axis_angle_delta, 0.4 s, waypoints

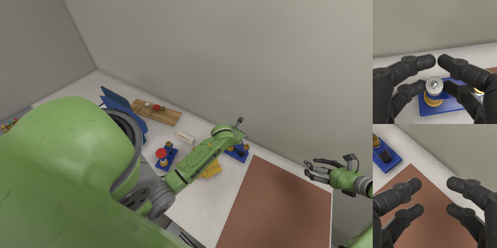R 602 -199 1067, 44 55 -71, 78 -63 0, 28, tips 18 -22 147, 18 22 146, -18 22 147, -18 -22 147. L 596 122 1012, 72 -5 -69, -7 -100 0, 1, tips 18 10 143, 18 -7 142, -18 -17 146, -18 17 146. Base. Head 39 51. Camera 92 47 1646, 48 39 -78, 63 -78 0

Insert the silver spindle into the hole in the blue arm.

right position: 0.0 0.0 0.0; rotation: -0.62 -0.78 0.02 0.1; gripper: 2.8; thumb: 0.0 0.0 0.0; index: 0.0 0.0 0.0; middle: 0.0 0.0 0.0; ring: 0.0 0.0 0.0
left position: 0.0 0.0 -0.3; gripper: 0.1; thumb: 0.0 0.1 0.0; index: 0.0 0.0 0.0; middle: 0.0 1.0 -0.4; ring: 0.0 -1.0 -0.3
